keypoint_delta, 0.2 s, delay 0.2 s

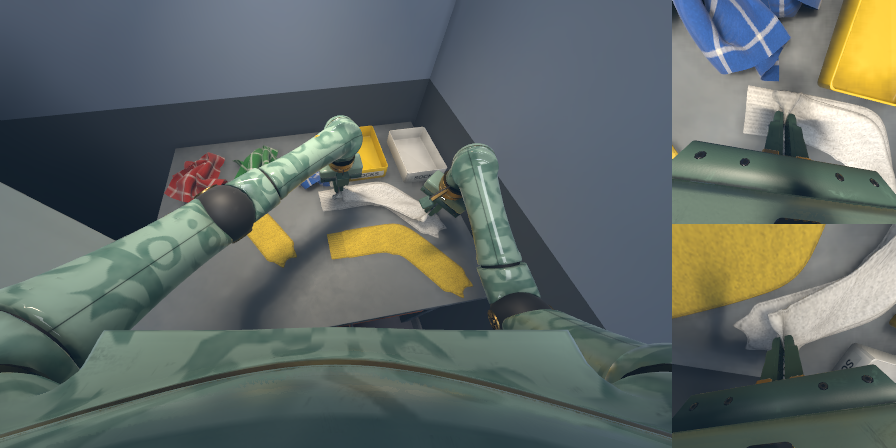R 272 536 354, -1 99 15, -70 -12 71, 4. L 8 535 437, -3 99 14, 98 0 18, 5. Base. Head 0 60. Camera 1384, 0 87 50, 100 0 0

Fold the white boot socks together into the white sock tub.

R494523503508501473502504480 L496524497506501489497501487 B500500500
